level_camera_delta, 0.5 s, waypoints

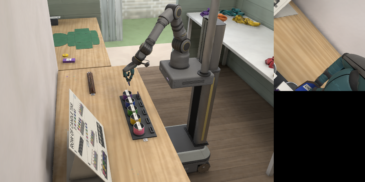R -41 827 1451, 0 100 0, -98 0 -21, 0, tips 12 33 104, 14 45 106, 6 37 56. Base. Camera 971, 1 53 85, 100 -1 0

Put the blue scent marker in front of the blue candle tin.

R578549429500500500500t501507498i501493498m500500500
